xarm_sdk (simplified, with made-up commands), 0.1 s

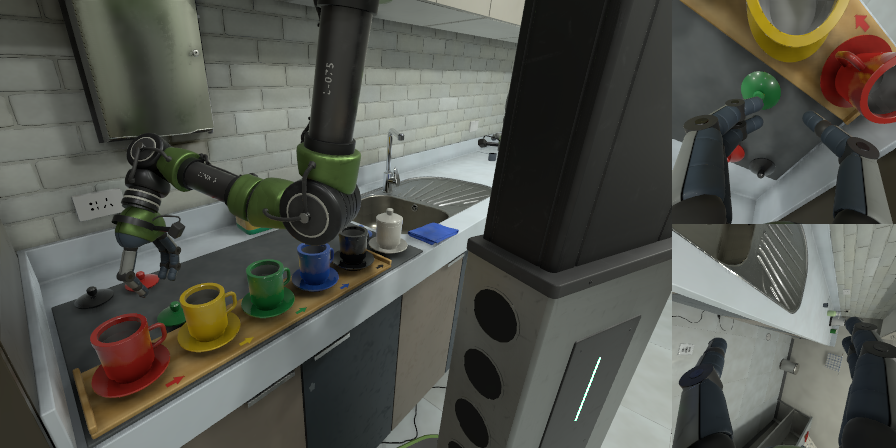R 426 -456 253, 70 -48 -52, 43 -30 85, 126, tips 0 -75 146, 12 74 147, -12 74 147. L 303 534 131, -1 0 -100, -78 63 1, 43, tips 0 30 145, 12 -31 146, -12 -31 146. Base. Camera -343 418 482, 85 -35 -39, -39 -92 -1
right.set_servo_cartesian([425.7, -455.7, 252.8, 121.5, 0.0, 55.5])
right.set_gripper_position(850)
right.move_thumb(0.0, -74.9, 145.6)
right.move_index(11.5, 73.7, 146.7)
right.move_middle(-11.5, 73.7, 146.7)
left.set_servo_cartesian([303.1, 534.2, 131.2, 179.6, -0.2, -128.7])
left.set_gripper_position(291)
left.move_thumb(0.0, 29.6, 145.1)
left.move_index(11.5, -30.6, 146.3)
left.move_middle(-11.5, -30.6, 146.3)
base.move(0.0, 0.0, 0.0)

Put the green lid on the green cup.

right.set_servo_cartesian([425.5, -455.7, 252.9, 121.6, -0.1, 55.5])
right.move_index(11.5, 73.6, 146.8)
right.move_middle(-11.5, 73.6, 146.8)
left.set_servo_cartesian([340.2, 518.4, 87.0, 180.0, 0.0, -132.4])
left.set_gripper_position(260)
left.move_thumb(0.0, 26.4, 144.7)
left.move_index(11.5, -28.4, 145.8)
left.move_middle(-11.5, -28.1, 145.9)
base.move(0.1, 0.0, 0.0)
